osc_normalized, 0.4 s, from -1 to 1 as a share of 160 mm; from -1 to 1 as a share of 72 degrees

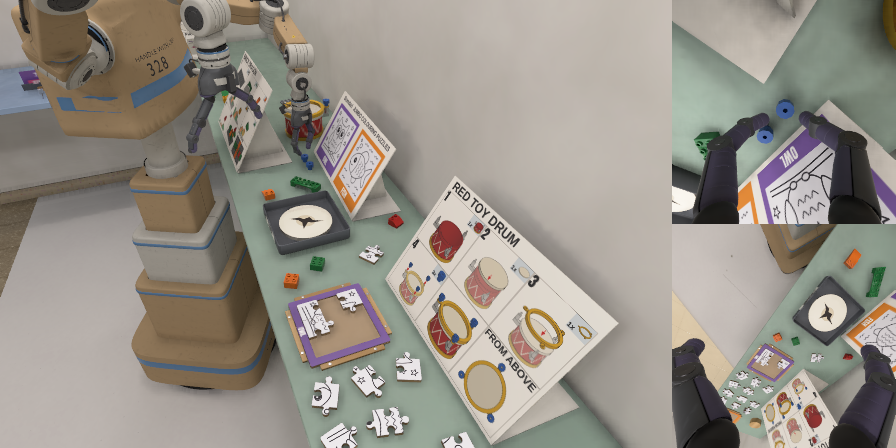R 343 -290 346, 0 0 -100, 48 88 0, 126, tips 0 -94 132, 0 94 134. L 402 188 52, 0 0 -100, 42 91 0, 34, tips 0 26 146, 0 -25 147. Base. Camera 673 -1088 765, -10 77 -63, 99 11 -2

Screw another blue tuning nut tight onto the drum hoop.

[0.000, 0.000, 0.000, 0.000, 0.000, 0.000, -1.00, 0.000, 0.000, 0.000, 0.000, 0.000, 0.000, 0.000, 0.009, -0.165, 0.000, 0.000, 0.000, 0.45, 0.000, 0.000, 0.000, 0.000, 0.000, 0.000, 0.000, 0.000, 0.000]
